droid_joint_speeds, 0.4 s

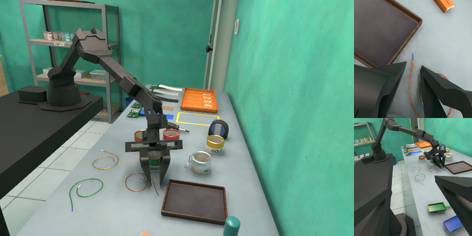R joints -2 -15 143 81 74 49, 307 -283 221, 14 95 -29, 99 -12 9, 66. L joints 35 52 59 29 45 127, 549 47 22, 17 -53 -83, -95 -32 1, 22. Camera 624 -410 407, -6 91 -40, 99 10 7

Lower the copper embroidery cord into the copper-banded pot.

[0.00, 0.00, 0.00, 0.00, 0.00, 0.00, 0.00, 0.01, 0.01, -0.03, 0.01, -0.02, -0.01, 0.75]
